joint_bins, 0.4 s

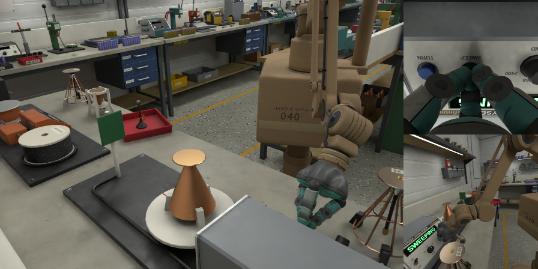R joints -5 68 149 -29 54 -16, 771 -15 1045, 62 -34 -70, 72 59 36, 0, tips 0 -8 118, 10 6 120, -10 6 120. Torso joints 357. Camera 1309 -83 1491, -86 -25 -44, -26 97 -4

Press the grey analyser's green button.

122 103 134 124 131 135 68 128 106 131 142 135 129 112 138 130 128
